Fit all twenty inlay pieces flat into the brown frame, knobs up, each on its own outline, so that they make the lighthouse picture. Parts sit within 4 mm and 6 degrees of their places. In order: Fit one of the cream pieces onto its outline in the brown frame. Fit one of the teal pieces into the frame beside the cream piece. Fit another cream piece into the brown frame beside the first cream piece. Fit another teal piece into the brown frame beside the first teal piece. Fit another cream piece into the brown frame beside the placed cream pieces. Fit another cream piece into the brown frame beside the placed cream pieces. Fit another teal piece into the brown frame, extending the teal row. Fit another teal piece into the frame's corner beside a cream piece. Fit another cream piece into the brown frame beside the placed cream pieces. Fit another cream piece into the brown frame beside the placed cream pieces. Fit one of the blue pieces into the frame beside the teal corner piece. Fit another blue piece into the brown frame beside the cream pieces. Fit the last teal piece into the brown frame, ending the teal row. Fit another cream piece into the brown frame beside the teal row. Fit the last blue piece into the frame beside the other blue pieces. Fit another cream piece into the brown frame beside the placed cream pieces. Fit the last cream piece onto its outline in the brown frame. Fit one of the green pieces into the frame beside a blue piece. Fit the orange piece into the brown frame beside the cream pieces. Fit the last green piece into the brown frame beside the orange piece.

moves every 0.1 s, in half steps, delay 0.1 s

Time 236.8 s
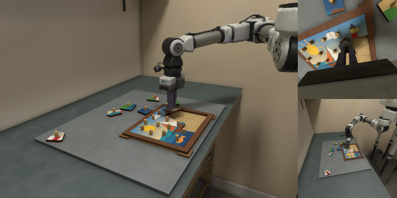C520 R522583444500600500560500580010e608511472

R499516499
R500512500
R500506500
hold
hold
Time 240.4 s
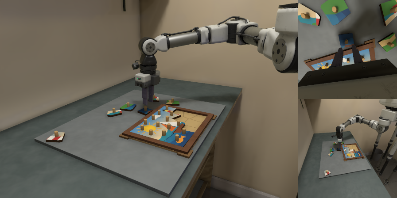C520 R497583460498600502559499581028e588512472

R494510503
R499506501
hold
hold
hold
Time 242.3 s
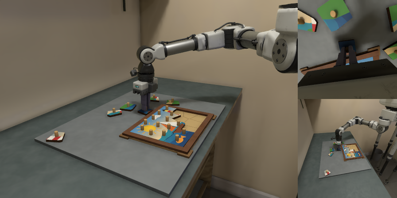C520 R496591461497600503559499581010e586517473

R501448499499506501500
R503452497499516499500
R508464491499526499500
R512480484499536499500
R518492481499540501500
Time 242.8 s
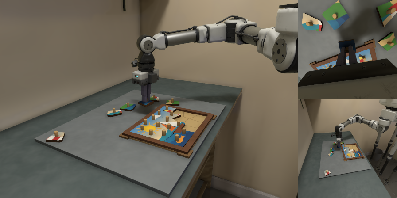C520 R496581460498600502567500574010e587511472

R519498480497542500500e511492500
R521500478499542499500
R522500477499542499500
R522502477499542499500
R521500478497542500500
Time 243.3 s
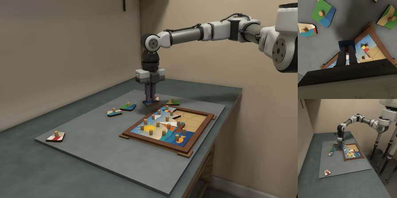C520 R502579454498600502590501543010e591510472

R521500475499542499500e511494500
R521500475499542499500e514490500
R522500477499542499500e510490498
R521500478499542499500e514492500
R521500478500542500500
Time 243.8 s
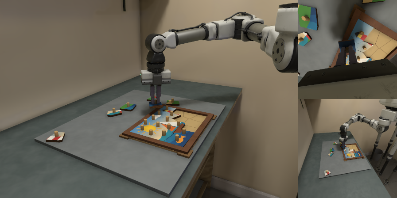C520 R507580449499600501599500511010e594508472

R521500475500542500500
R522500477499542499500
R521500478499542499500
R521500478499542499500e510490498
R521500475500542500500
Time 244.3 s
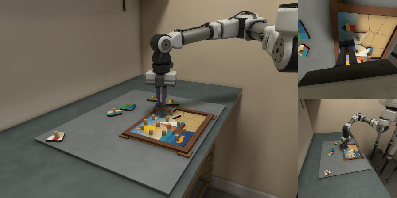C520 R512580443500600501597500475010e597507472

R522500477499542499500
R522502477499542499500
R521500478499542499500
R521500475500540500500e508490497
R521500478501542499500
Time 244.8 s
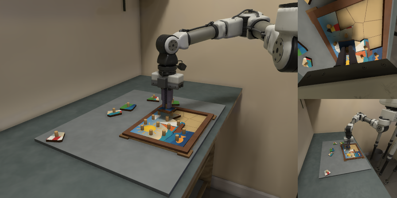C520 R517580438501600500581499441010e600506472

R522500477500542497500
R522500477499542499500
R521500478499542499500
R521500478500542500500
R519500477500542497500e504488498
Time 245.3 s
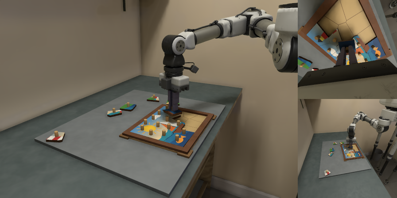C520 R523580432502600500555499416010e602504471

R521500475500542497500e504488498
R522500477499542499500e507486496
R522500477500542500500e511492497
R522500477501542499500
R521500475500542497500
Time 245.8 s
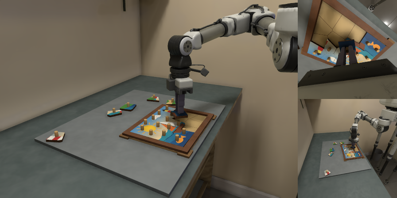C520 R528580426502600499521499402010e604501471

R522500477500542497500
R521500478500542500500
R521500478501542499500
R518502481501542499500
R515506484500540497500e499494499
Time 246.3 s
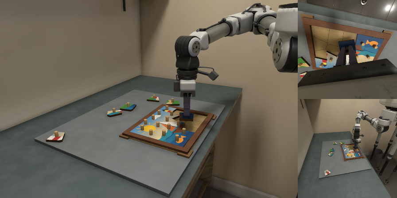C520 R534580421503600499485499401010e605501470

R511510488500536500500e501496499
R507516493500526500500e497500500
R503520497500514500500
R500522500500506500500
R500522500
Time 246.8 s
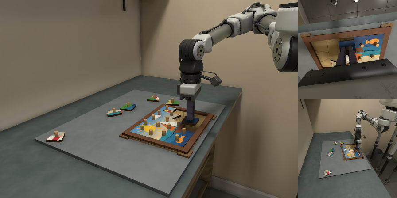C520 R536583418504600498459500409010e605501470

R500516500
R500512500
hold
hold
hold
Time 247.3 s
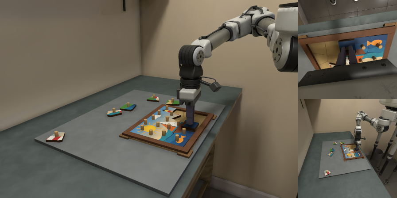C520 R536586418504600498459500409010e604503471

R500504500
R500508500
R500512500
R500512500
R500512500
R499510499
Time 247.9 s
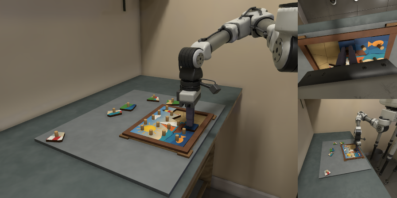C520 R536588418504600498459500409010e604504471

R499508499
hold
R500502500
hold
hold
R500502500500500500518
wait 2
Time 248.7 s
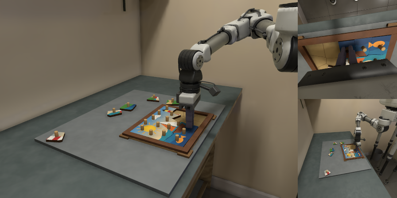C520 R536590418504600498459500409010e603505471

hold
hold
hold
R500496500
R500488500
R500478500
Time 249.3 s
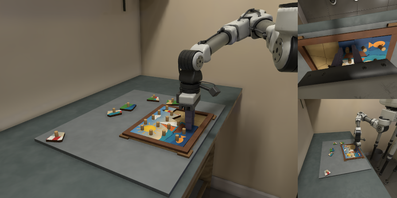C520 R536590418504600498459500409028e603505471

R496470502
R483468509500498500500
R462472522500496500500e484484499
R436482536500494500500e465488502
R414492548501494501500
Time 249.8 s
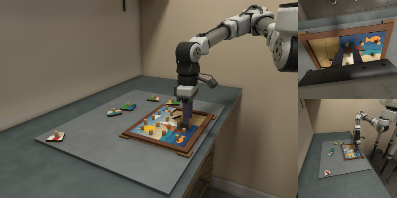C520 R533583420504600498460500408028e602502471

R401498552501492501500
R397500554501492501500
R397500557500492503500e432512499
R395500558500494503500e432510496
R395500558501494501500e429514493
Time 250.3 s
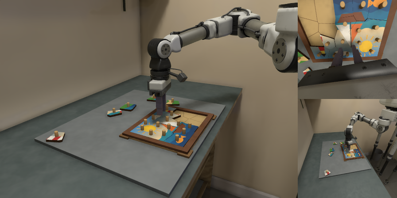C520 R509582432503600499466500406028e587504471

R394500557503494503500e426520491
R394500557503492503500e425516486
R395500558502492504500e423514482
R400502556501492501500
R405502553501494501500
